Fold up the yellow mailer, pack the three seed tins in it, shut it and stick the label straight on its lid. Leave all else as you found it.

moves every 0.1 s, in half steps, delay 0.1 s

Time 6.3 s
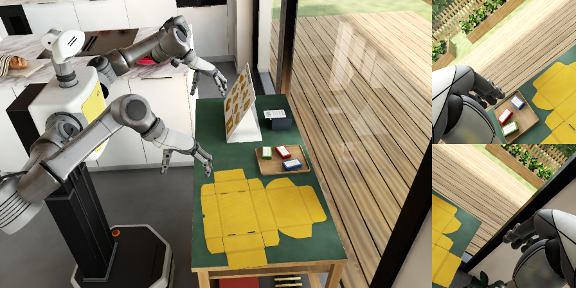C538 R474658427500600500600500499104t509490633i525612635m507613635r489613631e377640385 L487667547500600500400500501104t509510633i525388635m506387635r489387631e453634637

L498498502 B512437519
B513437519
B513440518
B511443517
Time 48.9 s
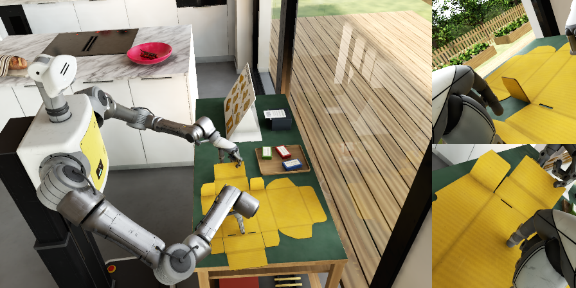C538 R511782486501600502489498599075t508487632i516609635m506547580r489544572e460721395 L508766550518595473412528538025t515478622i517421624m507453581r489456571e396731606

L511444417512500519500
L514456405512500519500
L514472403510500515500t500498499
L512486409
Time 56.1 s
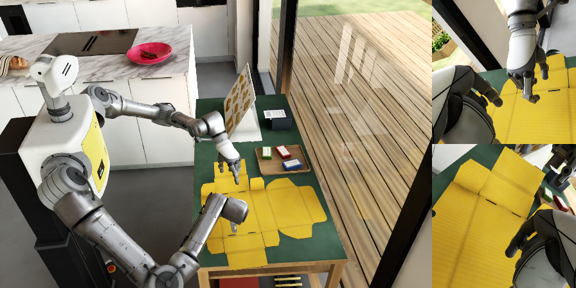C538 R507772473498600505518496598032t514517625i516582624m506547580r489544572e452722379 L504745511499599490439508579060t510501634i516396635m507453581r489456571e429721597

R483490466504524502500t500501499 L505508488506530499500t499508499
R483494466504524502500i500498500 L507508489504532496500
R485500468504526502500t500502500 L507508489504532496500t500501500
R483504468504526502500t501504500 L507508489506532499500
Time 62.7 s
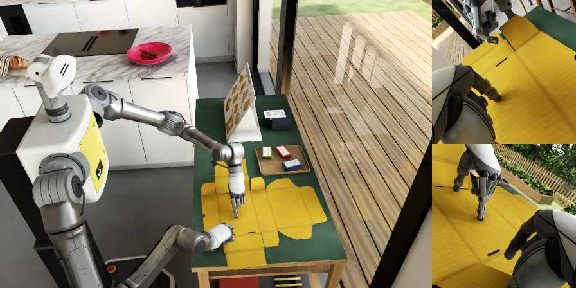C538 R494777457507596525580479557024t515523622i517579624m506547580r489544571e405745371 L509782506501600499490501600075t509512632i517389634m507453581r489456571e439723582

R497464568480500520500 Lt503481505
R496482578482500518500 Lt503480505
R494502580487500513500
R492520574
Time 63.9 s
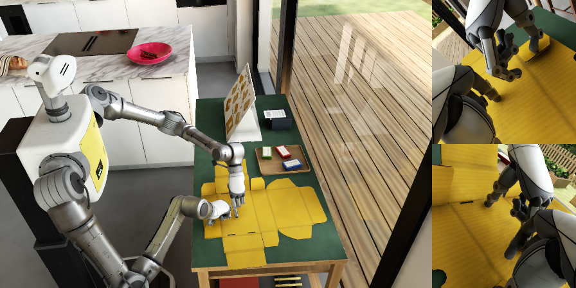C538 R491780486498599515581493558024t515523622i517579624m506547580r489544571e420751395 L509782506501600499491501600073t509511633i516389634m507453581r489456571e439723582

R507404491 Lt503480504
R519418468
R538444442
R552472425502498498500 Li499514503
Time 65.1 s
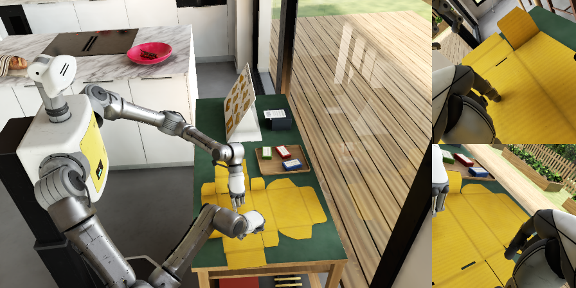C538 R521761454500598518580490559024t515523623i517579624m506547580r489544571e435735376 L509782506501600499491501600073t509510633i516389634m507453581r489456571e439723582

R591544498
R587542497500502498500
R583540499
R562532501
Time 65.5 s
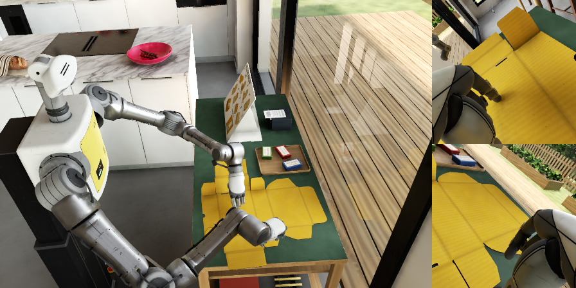C538 R542771453499598518580490559024t515523623i517579624m506547580r489544571e446731384 L509782506501600499491501600073t509510633i516389634m507453581r489456571e439723582

R530516503 Lt503481504
hold
hold
L496528502502498502500t503482504
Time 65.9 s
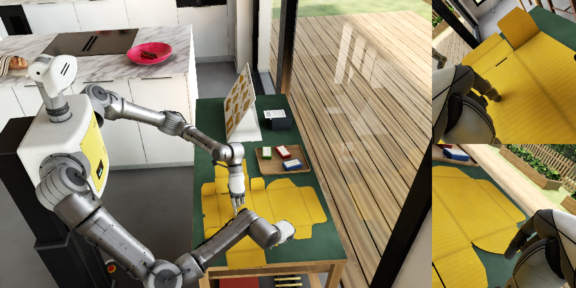C538 R548774453500598518581489558024t515523623i517579624m506547580r489544571e451729389 L509782506501600499491501600073t509510633i516389634m507453581r489456571e439723582

hold
R502502500
R502504500
Lt503483504
hold
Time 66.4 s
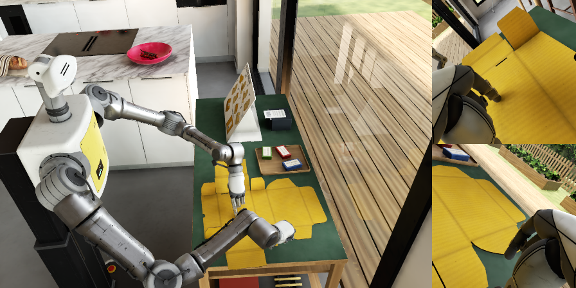C538 R548774453500598518581489558024t515523623i517579624m506547580r489544571e451729389 L509782506501600499491501600073t509511633i516389634m507453581r489456571e439723582

hold
hold
R498524502500502500500
R496544504
R496548504
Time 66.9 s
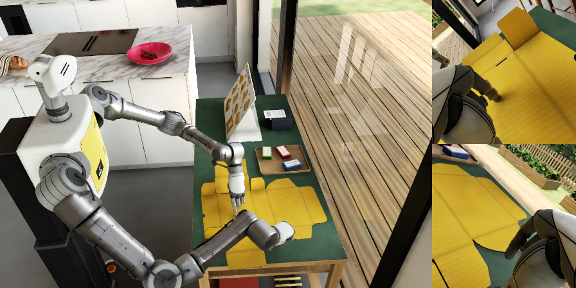C538 R548778453500598518581489558024t515523623i517579624m506547580r489544571e450730390 L509782506501600499491501600073t509511633i516389634m507453581r489456571e439723582

R499538506
R499522514
R498506522
R498504522
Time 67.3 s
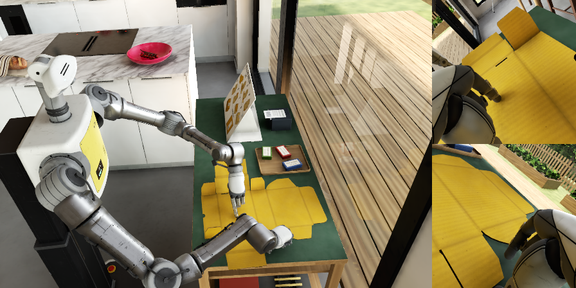C538 R547784455500598518581489558024t515523622i517579624m506547580r489544571e449732393 L509782506501600499491501600073t509511633i516389634m507453581r489456571e439723582

R498502518
R496502516
R497500514t501504500
R497494514t501505499
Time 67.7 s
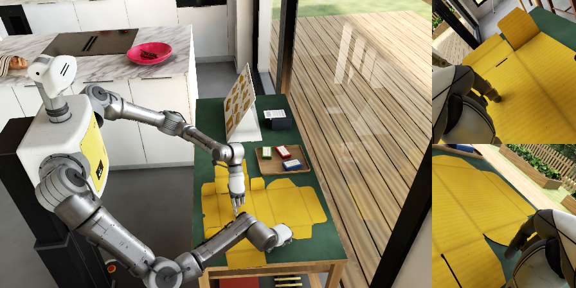C538 R548783456500598517581489558028t514519623i517579624m506547580r489544571e450732394 L509782506501600499491501600074t509511633i516390635m507453581r489456571e439723582

R497488514t501506499
R497482514
R497476514t502509499 Lt503482504
R496474518t502510498
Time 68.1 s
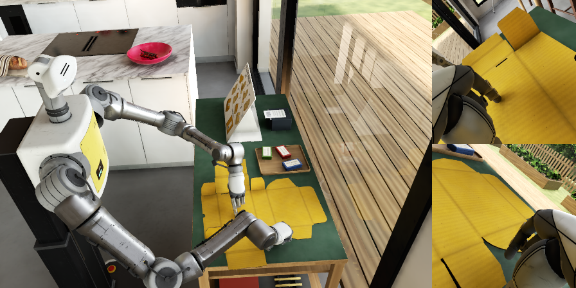C538 R547781457500598518581489558029t514517623i517579624m506547580r489544571e450732393 L509782506501600499490501600074t509511633i516390635m507453581r489456571e438723582

R498472522t502511498
R497472528t502511498 Lt503481504
R497474530t502512499
R497478532t502512499 Lt503482504
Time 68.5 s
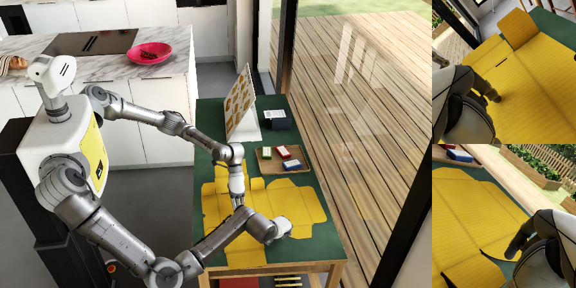C538 R547775458500598517581489558028t515519622i517579624m506547580r489544571e451731393 L509782506501600499490501600074t509511633i516390635m507453581r489456571e439723582

R497486526502502500500t502513499 Li500513503
R500496496509502493500
R504512462514502485500t502512500 Lt502483504
R503550452518502484500t501506500
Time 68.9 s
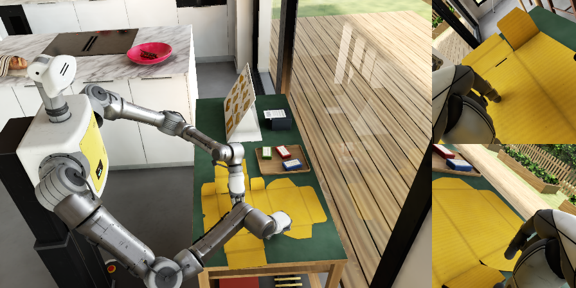C538 R547771460503598521580485558017t516529621i517579624m506547580r489544571e451730392 L509782506501600499490501600073t509511633i516389635m507453581r489456571e439723582

R502574466518502486500t499494501
R501558488511502489500t499491501 Lt502485504
R499522510
R497502526
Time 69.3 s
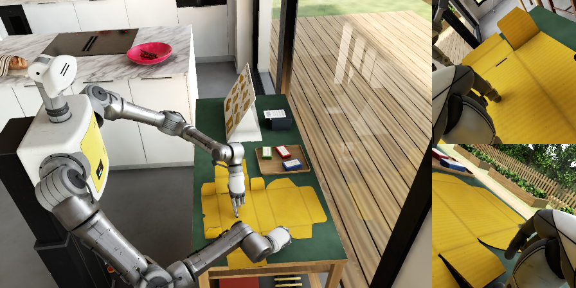C538 R548782455512595530579472555022t515525622i517579624m506547580r489544571e443736389 L509782506501600499490501600073t509511633i516389635m507453581r489456571e438723582

R496496534500500498500 L496526502
R499484530498500502500t500499500
R499472524491500509500
R501458532486500515500
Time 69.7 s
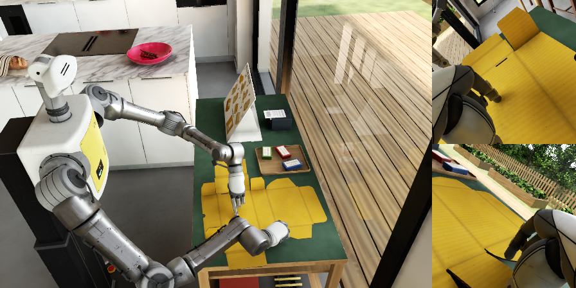C538 R547780461511595529579474555024t515522622i517579624m506547580r489544571e443737392 L509782506501600499490501600073t509511633i516390635m507453581r489456571e439723582

R499454546484500516500
R497460562480500518500
R496472574480500520500t500501500 Lt502485504
R496492580484500516500
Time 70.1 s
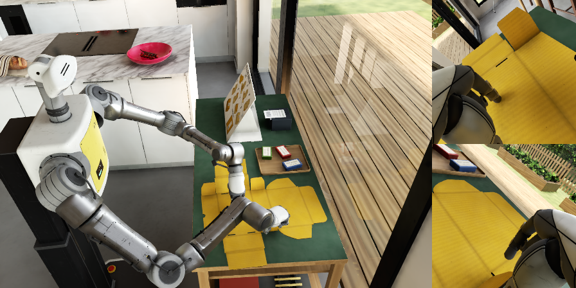C538 R546772471500599517581491557025t515522622i517579624m506547580r489544571e451732399 L509782506501600499490501600073t509511633i516390635m507453581r489456571e439723582

R494512578491500509500
R493530568498500500500t500502500
R494538554505500494500
R496540536507500495500
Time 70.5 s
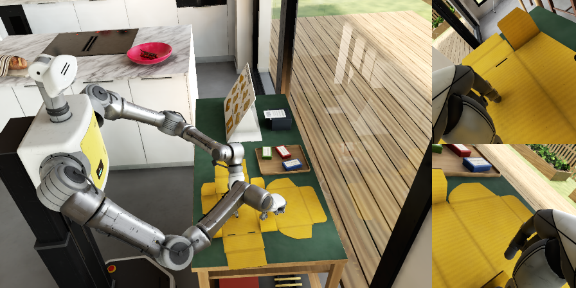C538 R545775486495599512582498558024t515522622i517579624m506547580r489544571e457730412 L509782506501600499490501600073t509511633i516390635m507453581r489456571e439723582

R498536520507500495500
R499526510
R500510504
R499466508 Lt502486503
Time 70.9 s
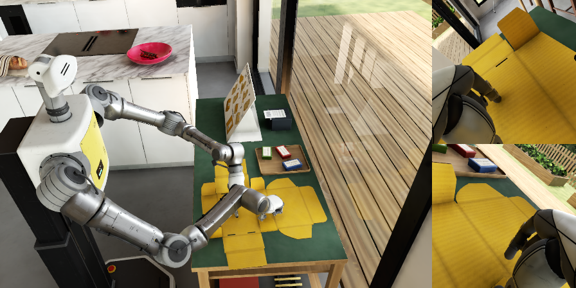C538 R544781491497599515581493558023t515523622i517579624m506547580r489544571e454733417 L509782506501600499490501600073t509511633i516390635m507453581r489456571e439723582

R499422508
R499400492500500498500t500499500
R497406470 Li500513503
R491436437502500500500 Lt502485504
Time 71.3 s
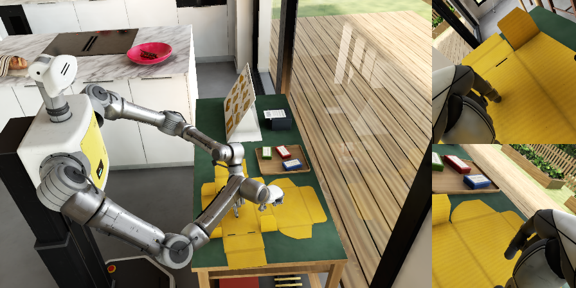C538 R544765490499599515581492557023t515523622i517579624m506547580r489544571e456731414 L509782506501600499490501600074t509512632i516390635m507453581r489456571e439723582

R484466408502500500500 Lt502484504
R481488393502500500500
R479496391502498500500
R477502391502498500500 Lt502484504
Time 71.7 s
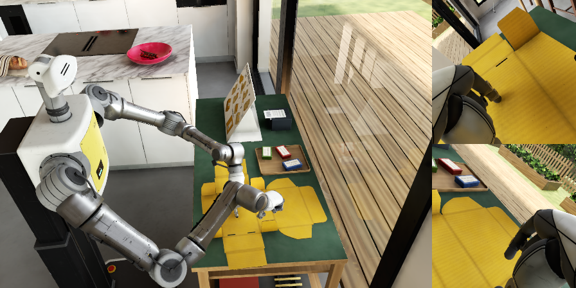C538 R540758472500599517582490557024t515523622i517579624m506547580r489544571e453731400 L509782506501600499490501599074t509511633i516390635m507453581r489456571e439723582

R473510395502500500500
R464524402
R455536409 Lt502484504
R451548416
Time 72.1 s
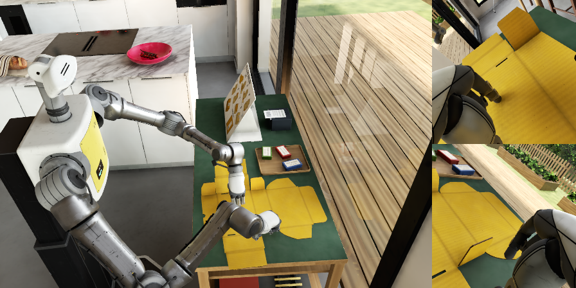C538 R533761450501598518581489557024t515523622i517579624m506547580r489544571e443733382 L509782506501600499490501599073t509511633i516390635m507453581r489456571e439723582

R448554424
R449554430
R454548439
R472532463
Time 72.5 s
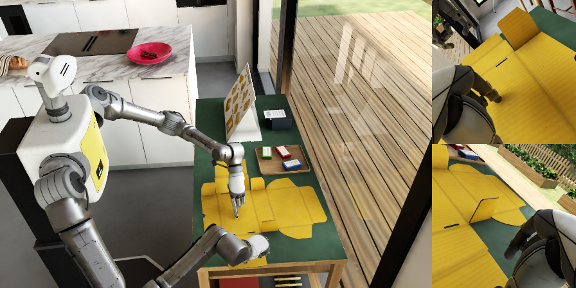C538 R524771436501598518581489557024t515523622i517579624m506547580r489544571e428735370 L509782506501600499490501599073t509511633i516390635m507453581r489456571e439723582

R491512487 Lt502484503
Li501512502
hold
R500500500500500500500
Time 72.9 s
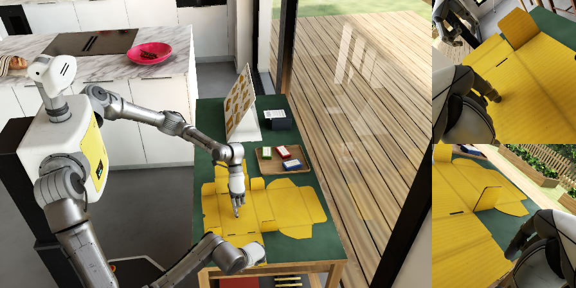C538 R520775431500598518581489557024t515523622i517579624m506547580r489544571e423735367 L509782506501600499490501599074t509511632i516390635m507453581r489456571e439723582

R500500500
Lt502483504i500513503
hold
Lt502482504
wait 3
Lt503482505
hold
Lt503481505
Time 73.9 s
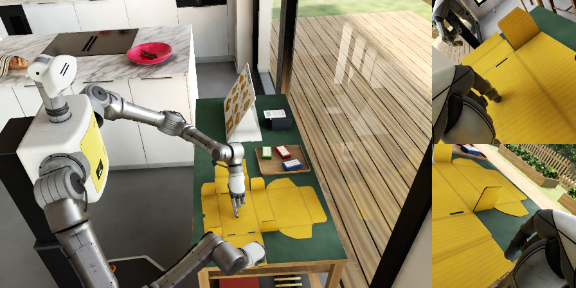C538 R520774431500598518581489557024t515523622i517579624m506547580r489544571e423735366 L509782506501600499490501599074t509511633i517390635m507453581r489456571e439723582

hold
R500506502
R502526504
R504544504
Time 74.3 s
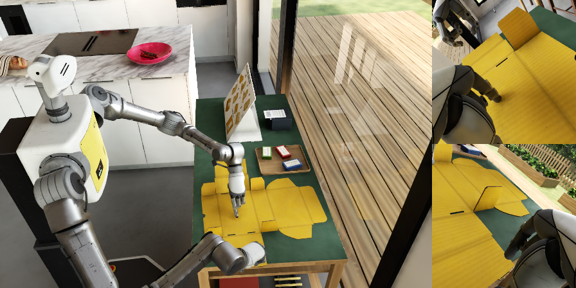C538 R520775431500598518581489557024t515523622i517579624m506547580r489544571e423735367 L509782506501600499490501599073t509510633i517390635m507453581r489456571e439723582

R504546504500498500500
R501536508
R498518518
R497504524
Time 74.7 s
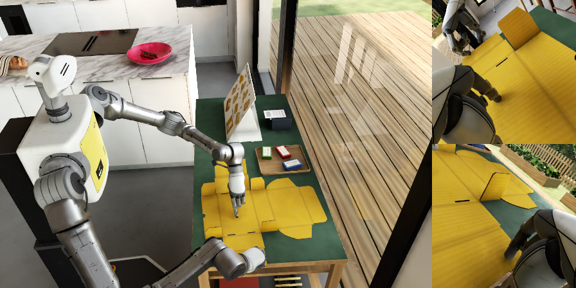C538 R520784432500598518581489558024t515523622i517579624m506547580r489544571e422738369 L509782506501600499490501599072t509510633i517389635m507453581r489456571e439723582

R498500522
R498500520
R496500518t501503500
R494498515t501505500
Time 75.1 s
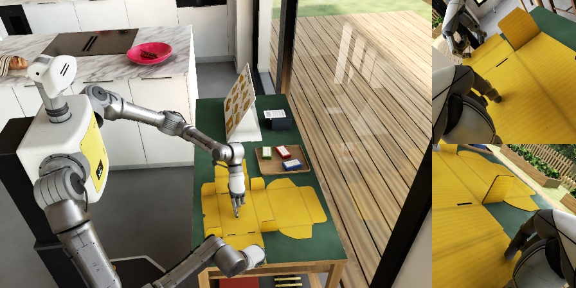C538 R521784435500598518581489558028t514518622i517579624m506547580r489544571e423739371 L509782506501600499490502599073t509510633i517390635m507453581r489456571e439723582

R495492514t501507500
R497486514t502508499
R496480516t502509499 Lt503482504
R496476518t502510499 Li499512503
